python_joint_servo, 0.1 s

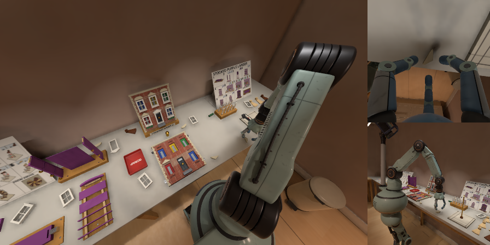R joints 62 40 110 8 28 41, 216 -421 59, 0 0 -100, -35 -94 0, 51, tips 0 -33 147, 29 16 147, -29 17 146. Torso joints 318. Base. Camera 35 173 745, 55 -31 -78, -49 -87 0
arm.servo_j([1.080, 0.702, 1.917, 0.147, 0.487, 0.715])
arm.gripper.move(0.051)
arm.move_thumb(0.000, -0.033, 0.147)
arm.move_index(0.029, 0.016, 0.147)
arm.move_middle(-0.029, 0.017, 0.146)
torso.move(0.318)
base.move(0.000, 0.000, 0.000)

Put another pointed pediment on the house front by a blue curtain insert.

arm.servo_j([1.081, 0.741, 1.905, 0.155, 0.461, 0.705])
arm.gripper.move(0.042)
arm.move_thumb(0.000, -0.028, 0.147)
arm.move_index(0.025, 0.014, 0.147)
arm.move_middle(-0.025, 0.014, 0.146)
